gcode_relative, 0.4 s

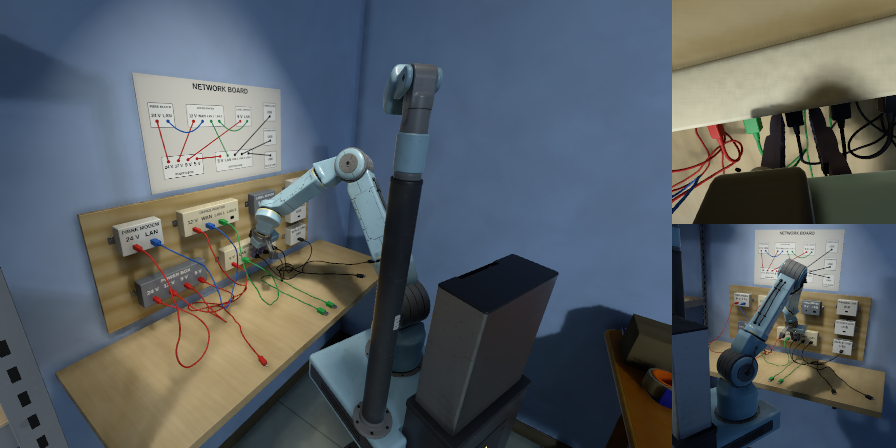R 590 216 977, 39 16 -90, 38 -93 0, 25. Base. Camera -395 556 1496, 76 -54 -36, -56 -83 6

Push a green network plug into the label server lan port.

G91 G1 X-45.7 Y-22.4 Z30.4 A0.0 B0.0 C-15.6 S24.7
